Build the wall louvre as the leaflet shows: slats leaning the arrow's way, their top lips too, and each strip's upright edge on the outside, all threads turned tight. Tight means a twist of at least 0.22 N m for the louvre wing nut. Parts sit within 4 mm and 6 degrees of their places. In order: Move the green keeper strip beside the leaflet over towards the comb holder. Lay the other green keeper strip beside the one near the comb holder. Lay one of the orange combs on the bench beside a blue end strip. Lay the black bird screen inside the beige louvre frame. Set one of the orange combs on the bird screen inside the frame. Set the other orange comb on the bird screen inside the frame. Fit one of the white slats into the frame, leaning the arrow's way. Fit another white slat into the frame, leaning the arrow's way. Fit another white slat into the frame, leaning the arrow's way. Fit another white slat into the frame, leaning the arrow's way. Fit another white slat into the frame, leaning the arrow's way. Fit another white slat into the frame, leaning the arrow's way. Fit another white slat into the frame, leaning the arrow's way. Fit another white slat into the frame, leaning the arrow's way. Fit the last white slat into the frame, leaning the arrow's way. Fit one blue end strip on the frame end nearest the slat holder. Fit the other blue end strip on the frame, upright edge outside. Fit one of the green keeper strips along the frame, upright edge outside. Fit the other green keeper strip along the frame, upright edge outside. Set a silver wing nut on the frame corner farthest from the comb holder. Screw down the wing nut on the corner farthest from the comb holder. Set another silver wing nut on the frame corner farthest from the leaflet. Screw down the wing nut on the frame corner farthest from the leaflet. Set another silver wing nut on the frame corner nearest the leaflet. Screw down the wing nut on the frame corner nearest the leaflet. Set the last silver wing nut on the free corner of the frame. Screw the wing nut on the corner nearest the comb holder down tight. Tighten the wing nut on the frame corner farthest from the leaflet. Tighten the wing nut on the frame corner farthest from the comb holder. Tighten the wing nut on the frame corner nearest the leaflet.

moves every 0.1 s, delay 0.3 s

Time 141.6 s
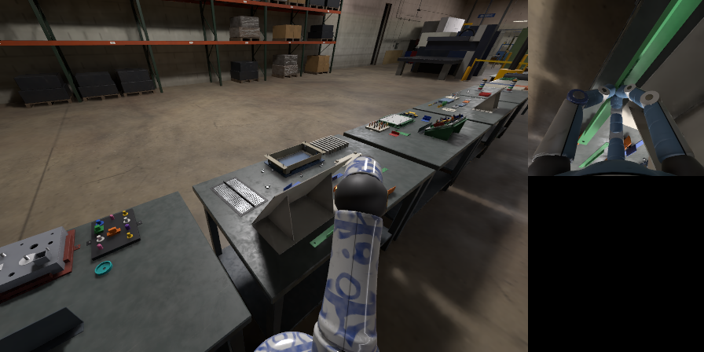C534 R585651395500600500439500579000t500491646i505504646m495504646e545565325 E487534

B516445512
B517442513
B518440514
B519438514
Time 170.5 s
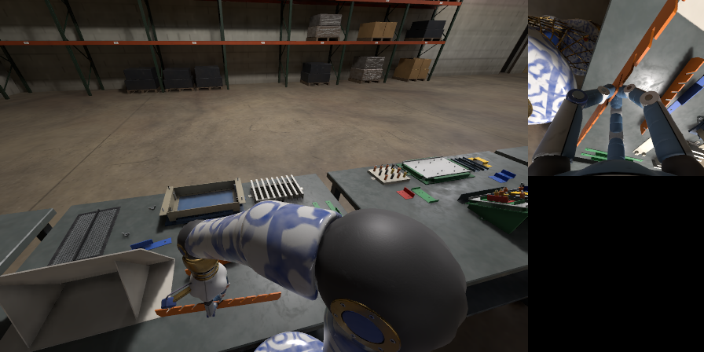C534 R467638315499600500485500599000t500491646i505504646m494504646e524538270 E487534

R500444500
R498447506
R495450515500499499500
R490462528500497499500
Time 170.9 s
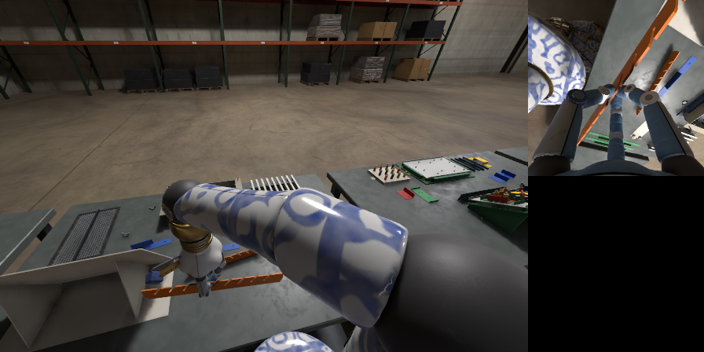C534 R467614314499600500485500599000t500491646i505504646m494504646e530537265 E487534

R485479542500496499500
R482492552500495499500
R482499555501495499500
R482501555501495500500e464512536
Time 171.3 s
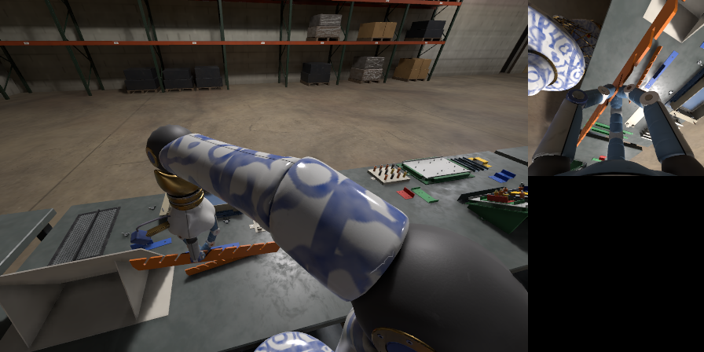C534 R463597326500600500482500598000t500491646i505504646m494504646e524538272 E487534

R482502554501495500500e464517538
R481502554501495500500
R481502555501495500500
R482507552502496500500
